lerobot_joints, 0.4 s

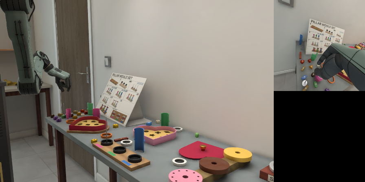R joints -46 14 103 -44 -107 91, 536 255 985, 24 10 -97, 53 -85 5, 5, tips 19 38 148, 21 73 150, 8 52 89, -13 49 79. Torso joints 745. Base. Camera -575 -1049 1262, 82 55 -17, 55 -83 -1
{"j1.pos": -45.7, "j2.pos": 14.1, "j3.pos": 103.0, "j4.pos": -44.4, "j5.pos": -107.1, "j6.pos": 90.6, "grip.pos": 5, "thumb_x.pos": 19.4, "thumb_y.pos": 38.3, "thumb_z.pos": 148.2, "index_x.pos": 21.1, "index_y.pos": 73.5, "index_z.pos": 150.4, "middle_x.pos": 8.1, "middle_y.pos": 52.2, "middle_z.pos": 89.5, "ring_x.pos": -13.4, "ring_y.pos": 48.7, "ring_z.pos": 79.5, "t1.pos": 744.8, "forward.pos": 0.0, "left.pos": 0.0, "turn_left.pos": 0.0}

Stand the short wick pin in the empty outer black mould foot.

{"j1.pos": -47.5, "j2.pos": 15.8, "j3.pos": 96.8, "j4.pos": -43.5, "j5.pos": -104.9, "j6.pos": 95.2, "grip.pos": 5, "thumb_x.pos": 19.4, "thumb_y.pos": 38.3, "thumb_z.pos": 148.2, "index_x.pos": 21.0, "index_y.pos": 73.1, "index_z.pos": 150.5, "middle_x.pos": 8.1, "middle_y.pos": 52.3, "middle_z.pos": 88.9, "ring_x.pos": -13.4, "ring_y.pos": 48.7, "ring_z.pos": 78.9, "t1.pos": 744.8, "forward.pos": 0.0, "left.pos": 0.0, "turn_left.pos": 0.0}
